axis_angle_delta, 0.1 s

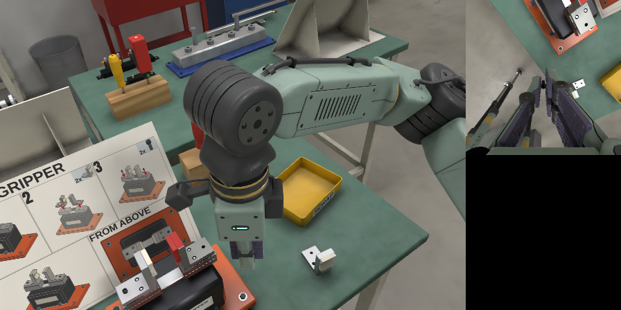R 587 196 269, 0 0 -100, 72 -70 0, 6. Base. Camera 377 363 697, 59 -45 -67, -66 -75 -8

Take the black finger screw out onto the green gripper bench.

position: 0.3 -2.0 -0.8; rotation: 0.00 0.00 -1.00 7.5; gripper: 0.0
base: 0.0 0.0 0.0
